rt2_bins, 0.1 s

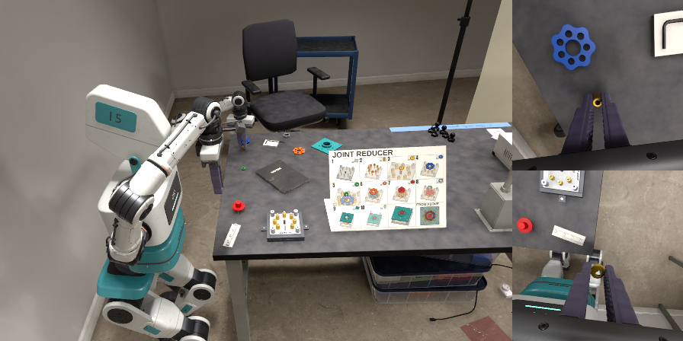R 340 -130 317, 0 1 -100, 0 -100 -1, 20. L 349 584 27, 0 0 -100, 97 -25 0, 13. Base. Camera 522 -1004 990, -6 82 -57, 100 3 -6

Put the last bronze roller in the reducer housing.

0 128 128 128 128 128 128 255 128 128 140 128 128 128 255 128 128 128
